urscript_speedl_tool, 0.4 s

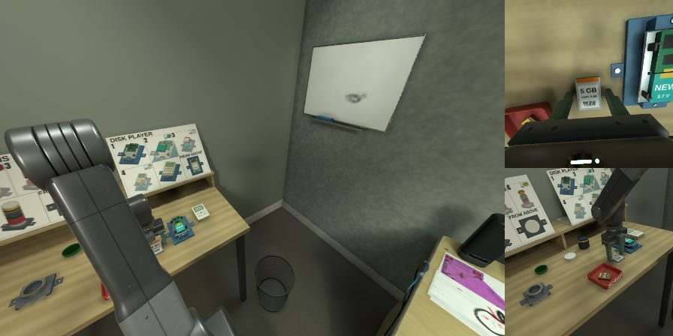R -407 643 444, 0 100 0, 82 0 57, 62. Camera 659, 0 51 86, 100 0 0

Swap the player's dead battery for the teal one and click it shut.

speedl(in_tool([-0.001, 0.000, 0.003, 0.00, -0.01, 0.00]), a=5)
rq_move(176)
